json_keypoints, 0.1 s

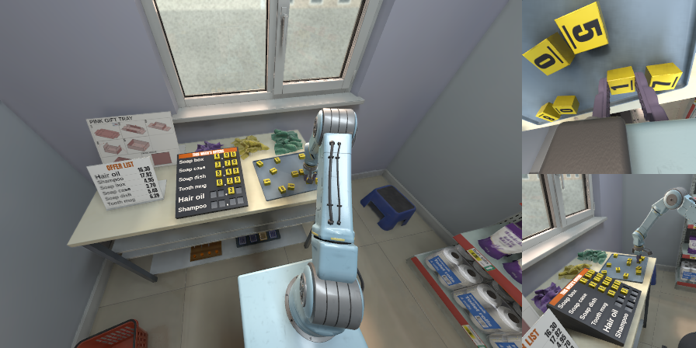R 582 -202 31, 0 -1 -100, -16 -99 1, 32. Camera 18 168 731, 67 -14 -73, -21 -98 0
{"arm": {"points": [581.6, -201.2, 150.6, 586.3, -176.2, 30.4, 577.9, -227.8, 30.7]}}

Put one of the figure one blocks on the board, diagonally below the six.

{"arm": {"points": [581.6, -198.7, 169.6, 583.8, -189.6, 49.5, 580.5, -209.3, 49.7]}}
